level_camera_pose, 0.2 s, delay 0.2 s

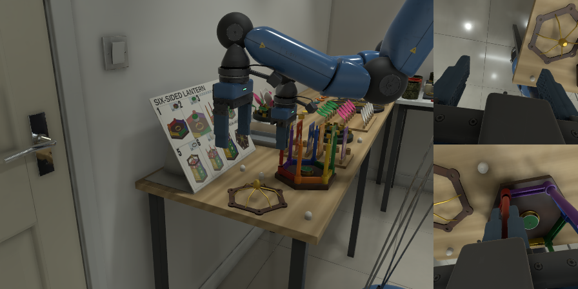R 202 375 1037, 0 100 0, 51 0 86, 11. L 38 254 762, 0 100 0, 51 0 86, 94. Base. Camera 489, 0 34 94, 100 0 0
R551594509500600500551500586011 L509563440500600500551500586094 B500500500

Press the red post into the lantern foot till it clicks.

R551600509500600500551500586000 L509563441
